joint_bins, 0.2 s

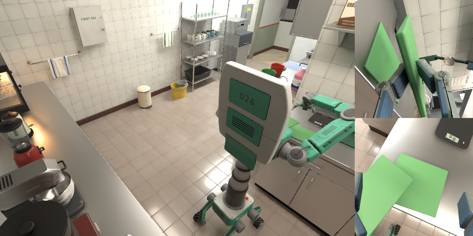R joints 127 19 66 96 92 54 59, 599 -43 263, 57 21 -79, 35 -94 0, 116. L joints 65 25 80 128 149 -97 2, 478 44 109, 99 -17 0, 0 1 100, 9. Torso joints 335. Base. Camera -1011 -555 1146, 47 66 -58, 81 -58 0

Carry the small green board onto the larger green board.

128 128 128 128 128 128 128 255 128 128 128 128 128 128 128 0 128 141 119 140
